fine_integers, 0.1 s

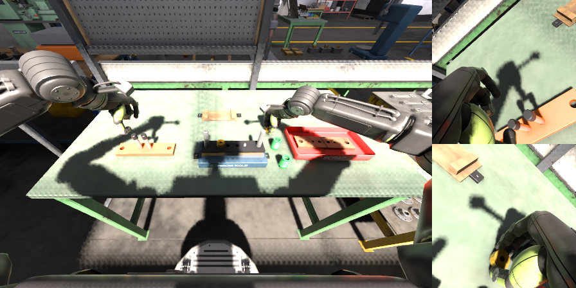R 568 -226 18, -1 -1 -100, 100 9 -1, 21, tips 16 27 124, 21 64 125, 4 63 126, -12 58 122, -28 59 110. L 459 269 131, 0 0 -100, -100 -2 0, 31, tips 16 -16 107, 16 -79 108, 6 -43 74, -10 -41 66, -22 -39 60. Base. Head 0 48. Camera 101 1 437, 67 0 -74, 0 -100 0
56817,-22637,1792,21208,23165,-183,2113,1552,2714,12425,2122,6380,12545,383,6275,12553,-1230,5800,12176,-2761,5934,10957,45882,26866,13122,-22398,22021,60,3067,1607,-1552,10728,1603,-7901,10805,622,-4337,7435,-1013,-4057,6613,-2171,-3863,5951,0,0,0,16,8361

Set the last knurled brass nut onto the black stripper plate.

56819,-22520,3475,20701,23626,-196,613,1653,3716,12124,2023,5882,12344,413,5792,12393,-1231,5746,12176,-2756,5929,10958,45877,26865,13125,-22403,22029,45,3064,1595,-1516,10760,1557,-7951,10803,620,-4278,7395,-1017,-4075,6610,-2150,-3861,5950,-11,-14,1,7,8341
